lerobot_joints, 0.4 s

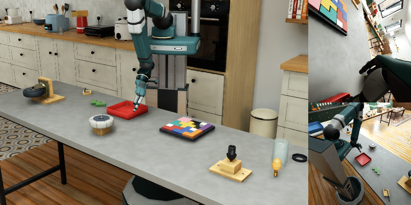R joints 13 64 142 -69 -35, 383 -83 930, 10 -38 -92, 97 25 0, 48, tips 15 4 124, 15 91 126, 6 43 74. Torso joints 864. Base. Camera 2084 397 1561, -92 -20 -33, -21 98 -1
{"j1.pos": 13.2, "j2.pos": 64.1, "j3.pos": 141.8, "j4.pos": -69.0, "j5.pos": -35.5, "grip.pos": 50, "thumb_x.pos": 15.4, "thumb_y.pos": 3.6, "thumb_z.pos": 124.4, "index_x.pos": 15.2, "index_y.pos": 90.5, "index_z.pos": 125.6, "middle_x.pos": 6.2, "middle_y.pos": 43.2, "middle_z.pos": 74.1, "t1.pos": 863.7, "forward.pos": 0.0, "left.pos": 0.0, "turn_left.pos": 0.0}

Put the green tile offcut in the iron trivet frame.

{"j1.pos": 36.2, "j2.pos": 62.4, "j3.pos": 142.4, "j4.pos": -65.0, "j5.pos": -26.0, "grip.pos": 50, "thumb_x.pos": 15.5, "thumb_y.pos": 3.3, "thumb_z.pos": 124.4, "index_x.pos": 15.2, "index_y.pos": 91.0, "index_z.pos": 125.6, "middle_x.pos": 6.2, "middle_y.pos": 43.6, "middle_z.pos": 73.6, "t1.pos": 863.7, "forward.pos": 0.0, "left.pos": 0.0, "turn_left.pos": 0.0}
